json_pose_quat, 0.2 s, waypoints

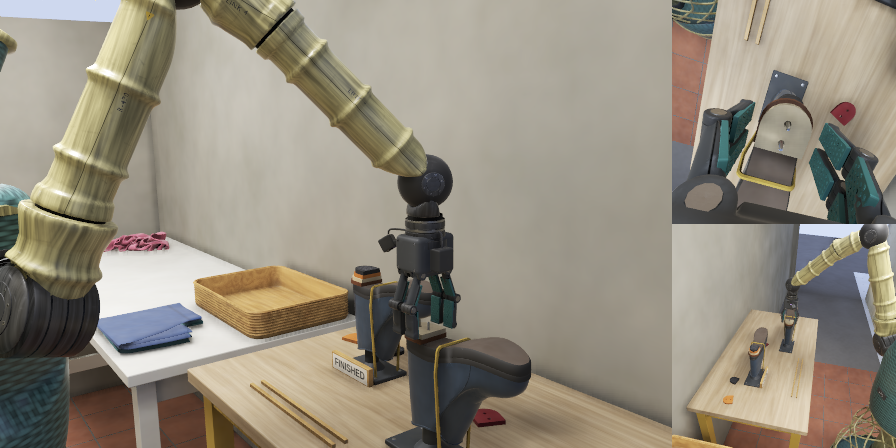R 508 -599 227, 0 1 -100, 95 -31 0, 71. Base. Camera -378 -1079 566, 79 59 -17, 59 -81 -3
{"arm": {"position": [0.508, -0.599, 0.227], "rotation": [0.003, -0.811, -0.585, -0.002], "gripper": 0.071}, "base": [0.000, 0.000, 0.000]}

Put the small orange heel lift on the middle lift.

{"arm": {"position": [0.564, -0.523, 0.280], "rotation": [0.001, -0.851, -0.525, -0.006]}, "base": [0.000, 0.000, 0.001]}
